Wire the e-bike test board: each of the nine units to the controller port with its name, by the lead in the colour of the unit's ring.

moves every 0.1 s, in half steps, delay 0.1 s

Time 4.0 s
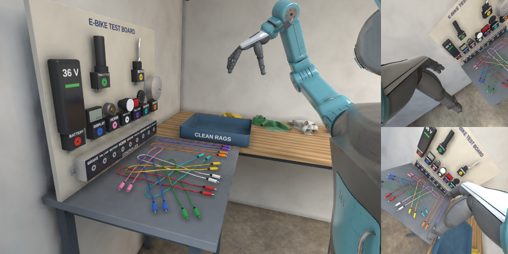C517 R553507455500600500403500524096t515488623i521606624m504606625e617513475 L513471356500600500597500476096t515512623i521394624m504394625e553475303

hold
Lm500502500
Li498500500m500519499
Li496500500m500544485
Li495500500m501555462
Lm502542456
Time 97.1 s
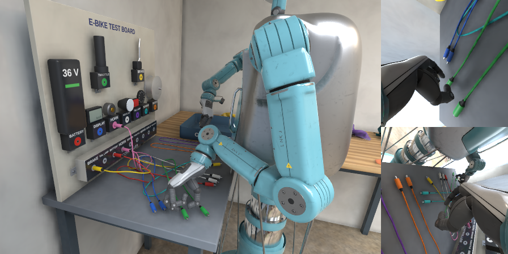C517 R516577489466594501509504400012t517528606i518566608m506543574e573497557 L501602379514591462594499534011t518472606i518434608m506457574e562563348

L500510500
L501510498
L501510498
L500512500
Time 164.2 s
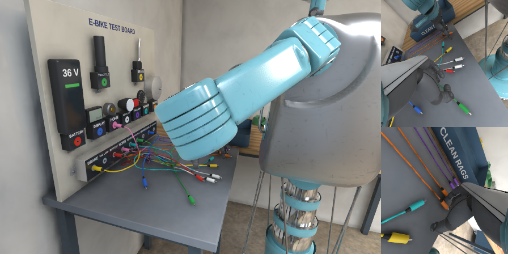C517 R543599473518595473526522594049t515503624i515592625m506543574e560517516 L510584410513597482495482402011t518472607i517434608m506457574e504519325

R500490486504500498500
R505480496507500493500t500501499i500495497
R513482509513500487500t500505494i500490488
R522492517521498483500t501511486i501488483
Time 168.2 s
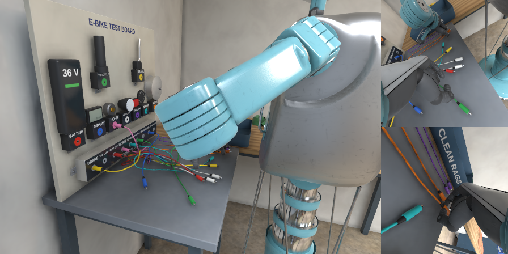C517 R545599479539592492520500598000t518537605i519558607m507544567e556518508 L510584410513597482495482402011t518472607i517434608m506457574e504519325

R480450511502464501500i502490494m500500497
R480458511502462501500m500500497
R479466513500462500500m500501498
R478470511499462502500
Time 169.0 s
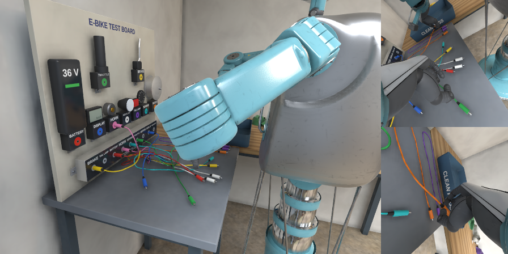C517 R536585485537592513466500594000t518536606i520558607m507545563e553503511 L510584410513597482495482402011t518472607i517434608m506457574e504519325

R478490511499462502500e498468503
R479490510499462502500
R480492511499464502500
R479494513499464502500e511488520
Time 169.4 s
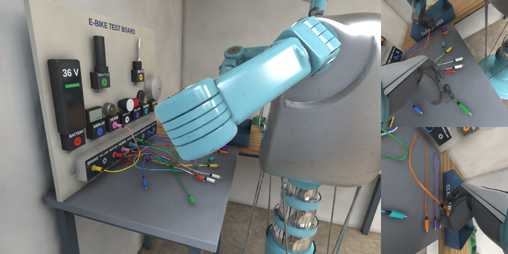C517 R530582488529593523438500579000t518536606i520558607m507545563e553496512 L510584410513597482495482402011t518472607i517434608m506457574e504519325

R478496511499462502500e517500528
R479496510499462502500e520506531
R480496511499464502500e524504533
R479494513499464502500e521494529
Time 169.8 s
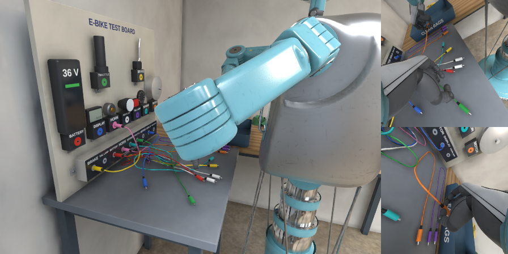C517 R526582490522593529421500562000t518536605i520558607m507545563e557497518 L510583410513597482495482402011t518472607i517434608m506457574e504519325

R479494513497462501500e518482524
R478494511497462501500t501508497i501490493
R478494511499462502500
R479496510499462502500e524490528
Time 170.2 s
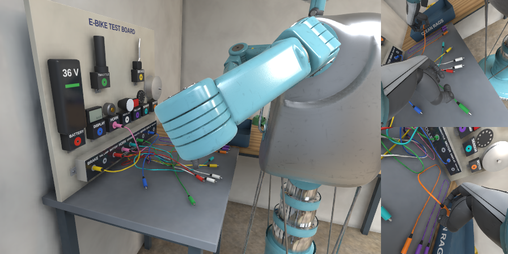C517 R521580493513594533407500537001t518536606i518558607m507545563e561493523 L510584410513597482495482402011t518472607i517434608m506457574e504519325

R480496511497464501500e532500534
R479496513497464501500e537504537
R479494513497462501500e535494534
R478494511497462501500
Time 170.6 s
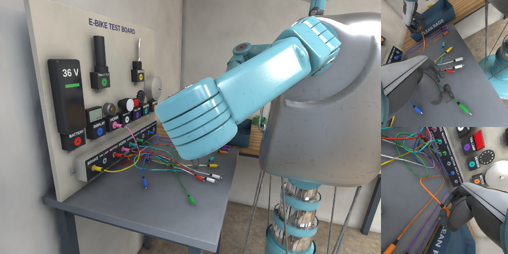C517 R516579495504594534401500510001t518536606i518558607m507545563e567492530 L510584410513597482495482402011t518472607i517434608m506457574e504519325

R478494511497462501500
R479496513499464502500
R479494513499464502500
R479494510498462499500
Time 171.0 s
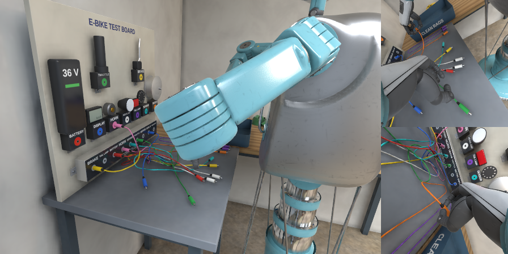C517 R511578497494594533402500483001t518536606i518558607m507545563e573489534 L510584410513597482495482402011t518472607i517434608m506457574e504519325

R478494511498462499500
R478496511498464499500t502510496i503489492e506474502
R478496511498464499500t501509497i502490493
R479496510498462499500t501508497
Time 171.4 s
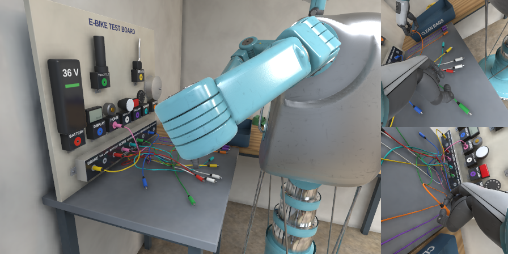C517 R506577500486595529410500456000t518536606i523557607m507545563e574484535 L510583410513597482495482402011t518472607i517434608m506457574e504519325

R479496510497462498500t502508497i498490493
R479494510497462501500i502490493
R479494510497462501500t501510495i502489492
R479494510498464499500t502513494i500487491
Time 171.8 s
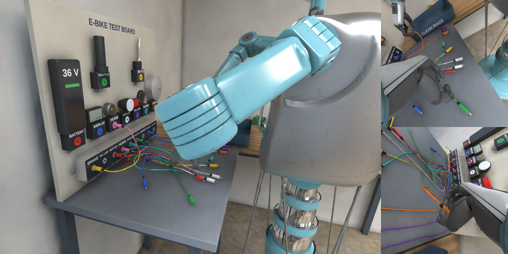C517 R501576502479595523426500433001t518535606i522557607m507545563e572479533 L510584410513597482495482402011t518472607i517434608m506457574e504519325

R478492504497470501500t501509496i499490493
R485494504498478499500e490498490 Le500502500
R491498506499480497500
R492500509502480497500
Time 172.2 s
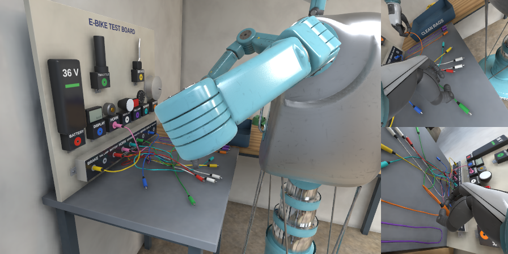C517 R498575503476595517440499420001t519535606i519558606m507545563e569478530 L510584410513597482495482402011t518472607i517434608m506457574e504519325

R489498509501480498500
R488498507498478499500
R492498504500484500500
hold
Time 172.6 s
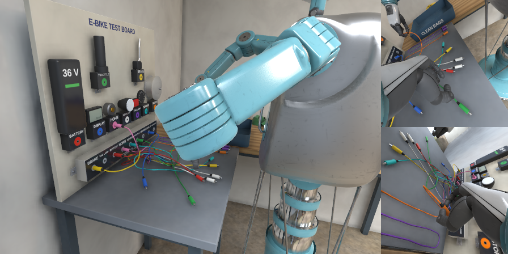C517 R496575504475596514452500412001t519535606i519558606m507545563e569480530 L510584410513597482495482402011t518472607i517434608m506457574e504519325

hold
hold
B502500504
B507501517
B514502535
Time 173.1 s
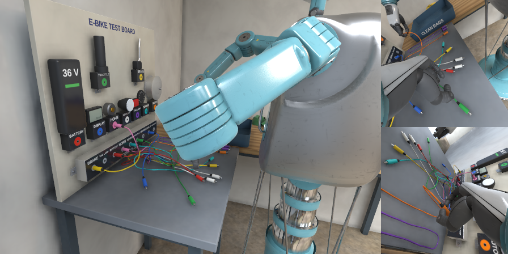C517 R494575503474596514453500412001t519535606i519558606m507545563e565480530 L510583409513597482496482402011t518472607i517434608m506457574e505519323

B519503550
B521504554
B519503549
B514502535
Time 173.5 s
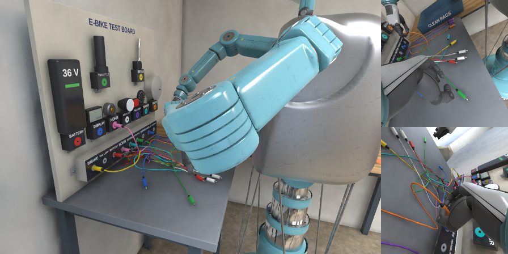C517 R474575489473596510466500406001t519535606i519558607m507545563e539480525 L503584398516597484511482402011t518472607i517434608m506457574e512519312

B506501516
hold
hold
hold
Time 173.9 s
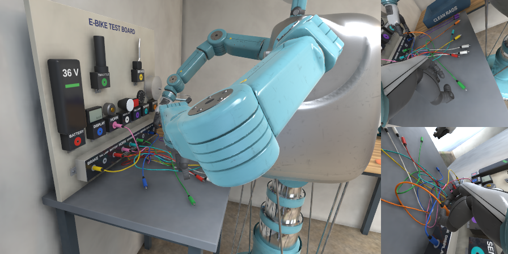C517 R469575484472596509471501404001t519535606i519558607m507545563e535480524 L502584395517597485515482403011t518472607i517434608m506457574e513519310

hold
hold
hold
R486518503502500508500
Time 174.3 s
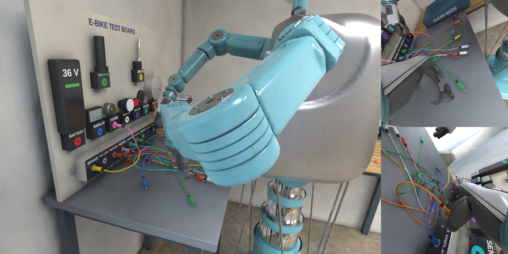C517 R469575484472596509470500404001t519535606i519558607m507545563e535480524 L502584395517597485515482403011t518472607i517434608m506457574e513519310

R469538506504500515500
R466550508502498508500t500510496i503489492
R468550505498498496500t499509497i502490493
R473546504497500491500t500510496i502489492
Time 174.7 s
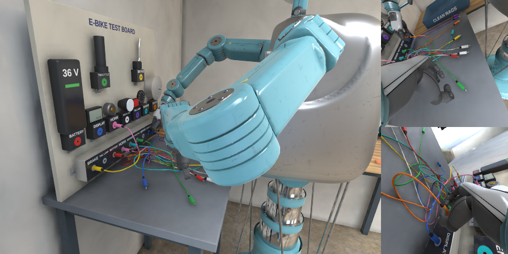C517 R463583485467594510471500404001t519535606i520558607m507545563e532491522 L502584395517597485515482403011t518472607i517434608m506457574e513519310

R477538501498500492500t501512494i501487490e487550477
R488524504499500494500i502487491e495534487
Rt501510496i501489492
Rt501508497i500490493
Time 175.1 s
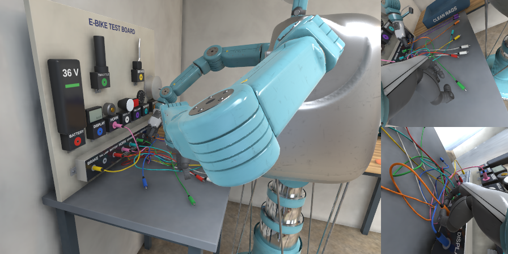C517 R459590486473596508471500404001t518535606i520558607m507545563e531498519 L502583395516597485515482403011t518472607i517434608m506457574e513519310

hold
hold
hold
R496502499501496503500
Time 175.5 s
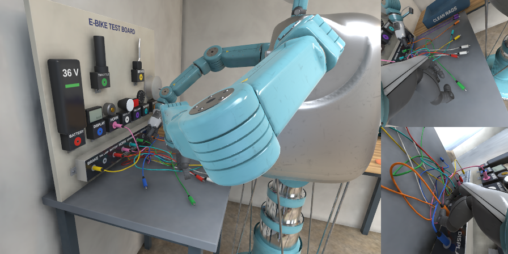C517 R459590486472596508471500404001t518535607i519558606m507545563e531498519 L502584395517597485515482403011t518472607i517434608m506457574e513519310

R493504500503490507500
R493504500502488508500
R494504501500490507500e505520506
R493502503
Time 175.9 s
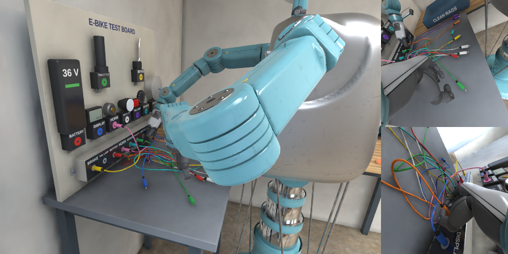C517 R458590486468594507478500403001t518535607i519558606m507545563e531501519 L502584395517597485515482403011t518472607i517434608m506457574e513519310

R491500503
R492500502
R493500503
R493496503
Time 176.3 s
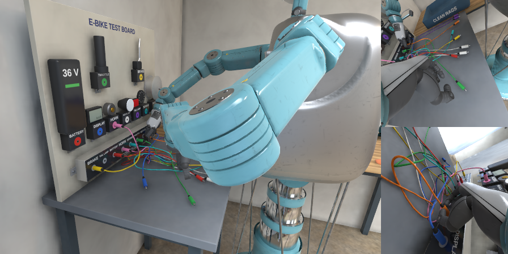C517 R456590486467594507479499402001t518535607i519558606m507545563e531503518 L502584395517597485515482403011t518472607i517434608m506457574e513519310

R492492504
R492490504502500501500t500510495i503489492
R492490504t500513494i503487491
Rt500515493i503485489
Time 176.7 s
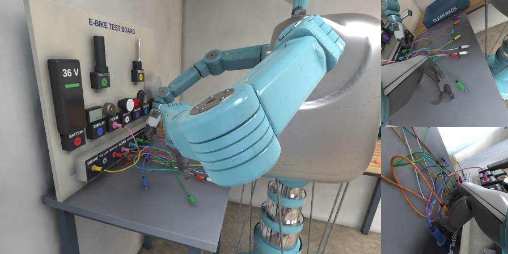C517 R456589487467594507479500402001t519535606i519558606m507545563e530502518 L502584395517597485515482403011t518472607i517434608m506457574e513519310

Rt500517491i503483487
Rt501519489i504481485
R495498504t501521488i504479484
hold
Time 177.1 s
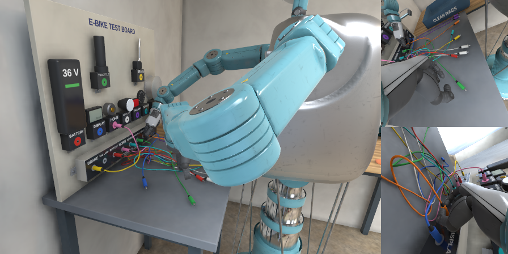C517 R455589487467594507479500402001t519536606i519558606m507545563e530502518 L502584395517597485515482403011t518472607i517434608m506457574e513519310

hold
R497502501i504479483
R500504500
R500504500
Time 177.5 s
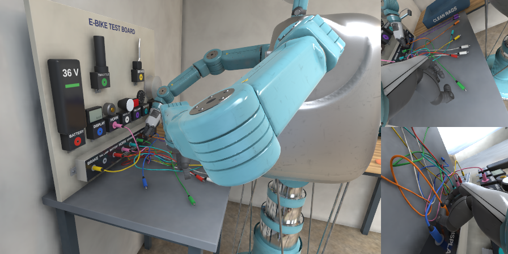C517 R455589487466594507479500402000t519536606i519558606m507545563e530502518 L502584395517597485515482403011t518472607i517434608m506457574e513519310

R499504502t500519489i504480485
R495500504t500515492i504483487m500501499
R493498507t499511495i503486490m500501498
R489496509m500501499
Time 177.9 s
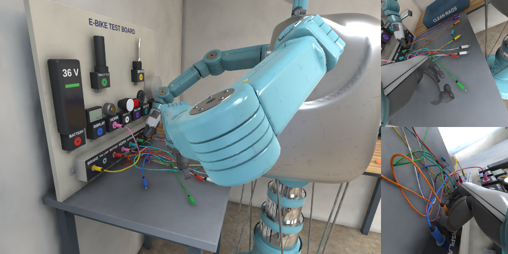C517 R455589486467594507479500402001t519536606i519558607m506545562e530503517 L502584395516597485515482403011t518472607i517434608m506457574e513519310

R486496510t500514493i504484488
R481496514t500516492i504482487m500500501
R479494517t500518490i505481485
R480494518t500520489i505479483
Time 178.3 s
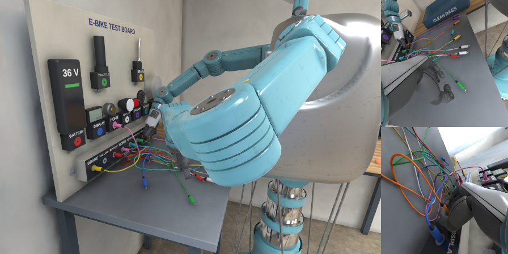C517 R454589487467594507480500402001t520536606i519558607m506546562e530504516 L502583395516597485515482403011t518472607i517434608m506457574e513519310

R487496513
hold
hold
R494498505
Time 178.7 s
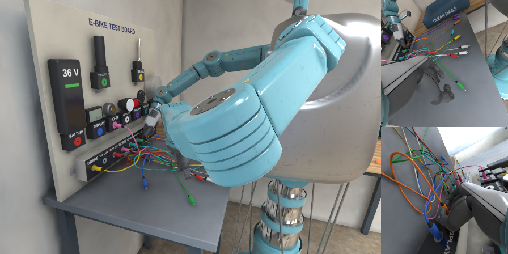C517 R454589487467594507480500402000t520537606i519558607m506546562e530504516 L502583395516597485515482403011t518472607i517434608m506457574e513519310

R500500500
R502500497
R503500495
R501500498t499516492i504481485
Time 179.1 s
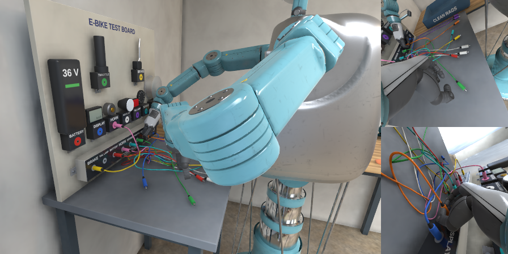C517 R454589487466594507479500402000t519537606i519558607m506546562e530503517 L502584395517597485515482403011t518472607i517434608m506457574e513519310

Rt499511495i503486490
Rt500504498i501495497
Rt500499500i500501500
hold
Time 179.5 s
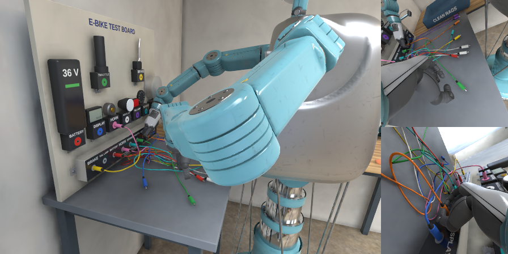C517 R454589487466594507479500402004t519534606i519560607m506546562e530503517 L502584395517597485515482403011t518472607i517434608m506457574e513519310

Rt500499500i500502500
Rt500498501i500502500
Rt499495500i499506500m500499502
Rt499493500m500498506
Rm500498507
R499500502t499498500m500499507
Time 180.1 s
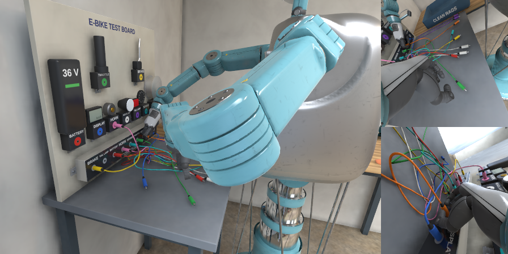C517 R454589487466594507479500402012t518528607i518565607m506544567e530503517 L502584395517597485515482403011t518472607i517434608m506457574e513519310

R502496501m500500506 L499500502500502500500
R511484498e508484517 L486500510498512503500
R522468493500498500500m500500503e514466529 L473500518496524507500
R531454490500490500500 L463498526494532508500
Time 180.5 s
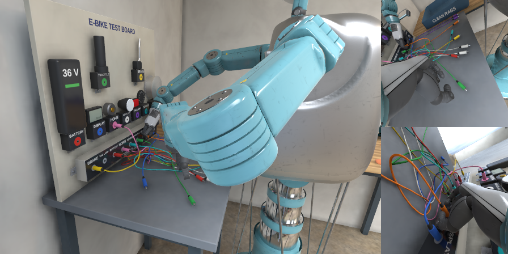C517 R455587487466594507479500402012t517528607i518566607m506544573e531499520 L500584396514598483510482402011t518472607i517434608m506457574e511520313

R535450488500480500500 L459498528496536509500
R535456485500472500500 L458500530496538509500
R530468484500464500500 L459500528495538511500
R528478483500460500500 L461500529497538512500
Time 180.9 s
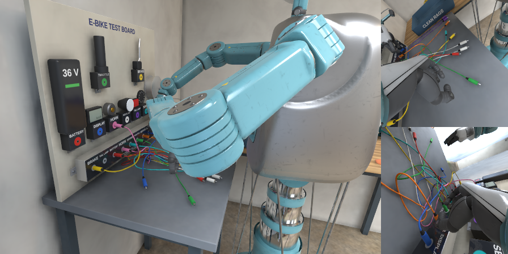C517 R463577484465594502495500400012t517528607i518566607m506543574e534492524 L491584402502597478485478404011t518472607i517434608m506457574e503523323

R531482483500462500500 L459500528499538512500
R532484481500462500500 L459498528499538512500
R533488479500462500500 L459498528499536512500
R533492479501462498500 L459500528499536512500
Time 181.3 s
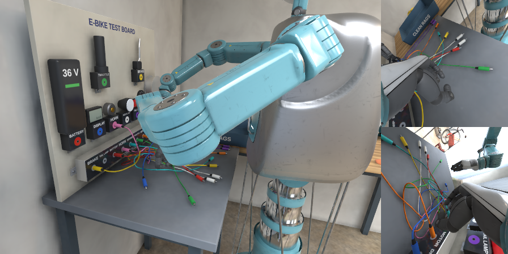C517 R469573479465593492523501403012t517528607i518566607m506543574e534491525 L481583408488597478461475412011t518472607i517434608m506457574e498523333

R533492479501460498500 L459500528499538512500
R533492479500460500500 L461500529502538511500
R536496479500462500500 L461498529502536511500
R537498477500462500500 L464500524503532509500
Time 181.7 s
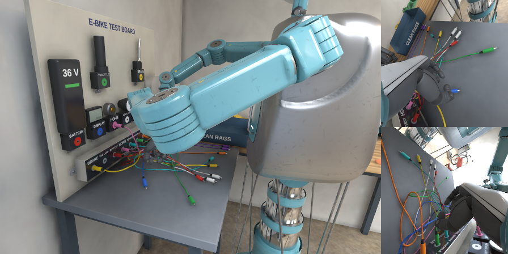C517 R477572475469594483550501414012t517528607i518566607m506543574e533491523 L472583414475595484440472425011t518472607i517434608m506457574e494523342

R537498477500462500500 L470500519502528508500
R537500477500462500500 L483500510501516506500
R536502479500462500500
R537502477498462499500
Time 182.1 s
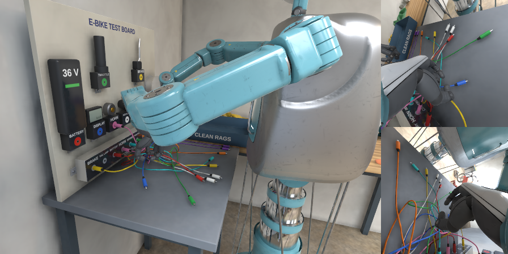C517 R485572470474593475572502431012t517528607i518566607m506543574e532490521 L467583418468594489430469435011t518472607i517434608m506457574e492523346

R538504475501462498500t500497500i500503501e486494478 L500500500500500500500
R538506475501462498500t499491501i499509500 L500500500
R538506475500462500500t498486503i498514502
R540506476500460500500t497484509i498516510
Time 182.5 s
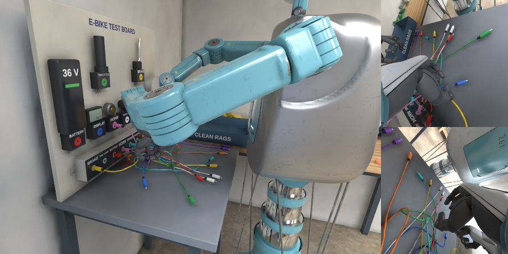C517 R495573464484594468591501458024t516520608i517574608m506543574e529490517 L467583418468594489430469435011t518472607i517434608m506457574e492523346

R540506476500462500500t498486514i498514517
R540508474501462498500t500489514
R542510473501462498500t502494508
R542512473500462500500t502497504i500502502e491522484
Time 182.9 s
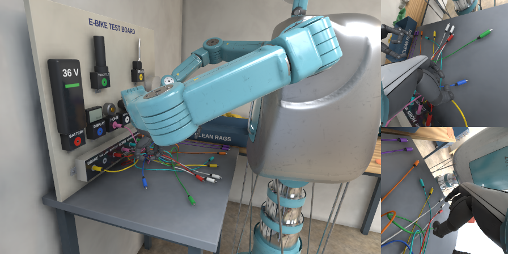C517 R502574459493594466598501482046t515505623i515589624m506543574e526490512 L467583418468594489430469435011t518472607i517434608m506457574e492523346

R542514473500462500500t500499501e495536489
R543514472500462500500e495540487
R546514471500462500500e492530480
R546516471500462500500
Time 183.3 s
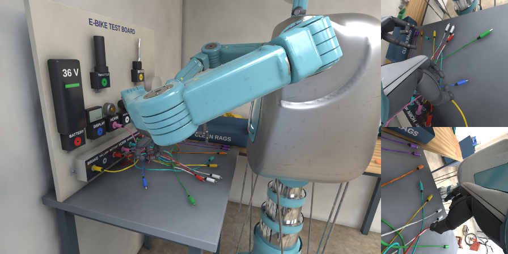C517 R512577453502594465599501510049t516503625i515591626m506543574e525497509 L467583418468594489430469435011t518472607i517434608m506457574e492523346

R547518469501462498500
R550520469501462498500
R551524467501462498500e491530463
R555526465500460500500e493534461
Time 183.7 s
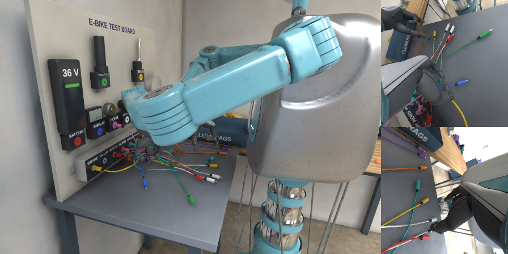C517 R523581446513594468593500538049t515503625i515591626m506543574e523501501 L467583418468594489430469435011t518472607i517434608m506457574e492523346

R554526464500462500500
R549522468500468500500
R538518475502476501500e498524467
R522512486
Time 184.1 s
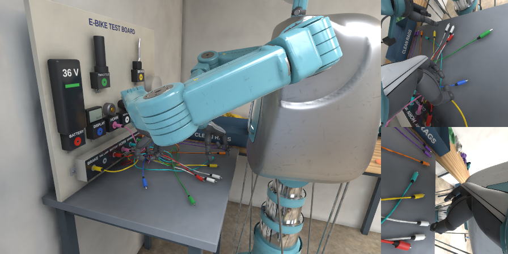C517 R535587439521594473579500562049t515503625i515591626m506543574e522506493 L467583418468594489430469435011t518472607i517434608m506457574e492523346

R506504495500496500500
R500500500
hold
B500500501
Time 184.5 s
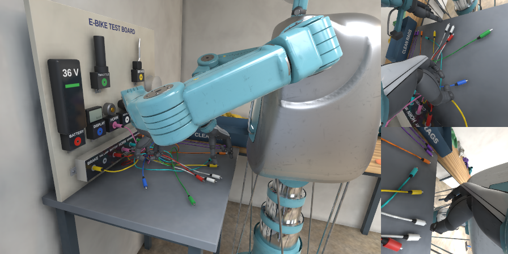C517 R536587438521594473578500563049t515503625i515591626m506543574e522507492 L467583418468594489430469435011t518472607i517434608m506457574e492523346

B501500509
B503499524
B506499540
B508499553
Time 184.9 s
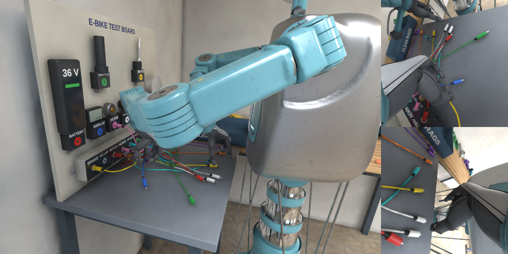C517 R534587435523594475573500568049t515503625i515591626m506543574e516507488 L466583410469594487435469431011t518472607i517434608m506457574e496523340

B509499562
B509499566
R500500500 B509499566
B508499560
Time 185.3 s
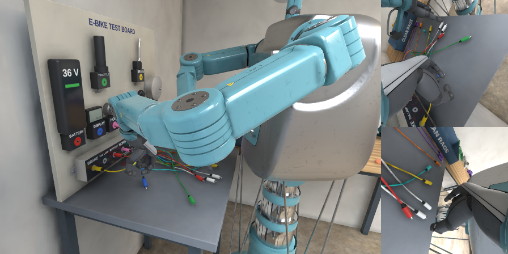C517 R527587425528594480558500581049t515503625i515591626m506543574e499507473 L466583387472594481450469419011t518472607i517434608m506457574e510523324

B507499550
B505500537
B503500521
hold
